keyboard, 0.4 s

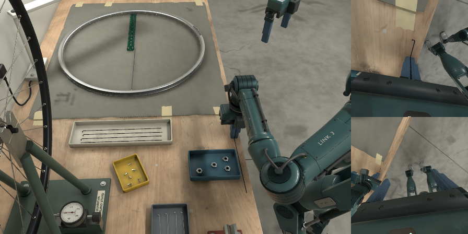R 322 532 880, 0 100 0, 68 0 74, 110. L 198 783 659, 0 100 -1, 100 0 5, 1. Camera 796, 0 73 68, 100 0 0

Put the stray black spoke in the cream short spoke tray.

L> r9 x1
